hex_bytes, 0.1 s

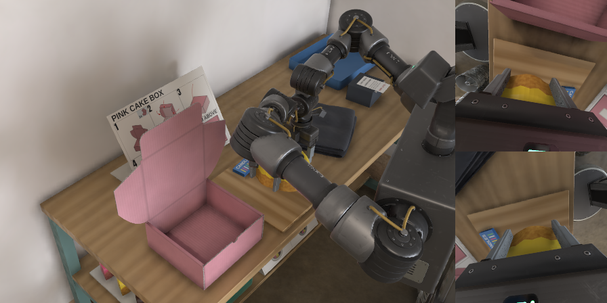R 236 1067 1266, 1 100 1, 74 0 -67, 80. L 121 1066 1139, -1 100 -1, -74 0 67, 80. Base. Camera 1188, 0 64 77, 100 -1 0

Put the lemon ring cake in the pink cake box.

8027FA7A080080080045D7FE80479780080080045B800800800
